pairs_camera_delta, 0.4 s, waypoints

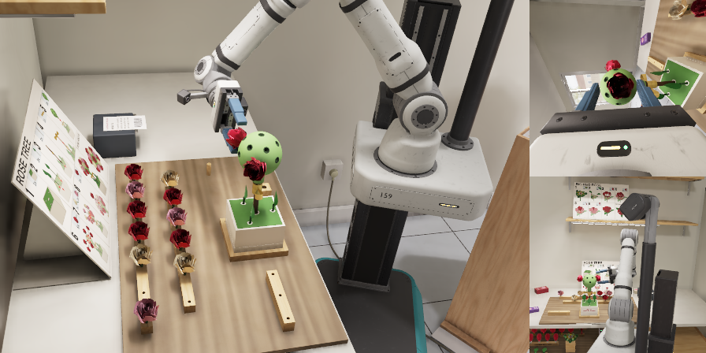R -57 -89 1187, 30 70 -65, -21 72 67, 67. Base. Camera 870, 8 -82 -57

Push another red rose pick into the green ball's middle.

position x=-2 y=-5 z=+4 rotation rx=+0.1 ry=+0.0 rz=+0.1 grip=+9
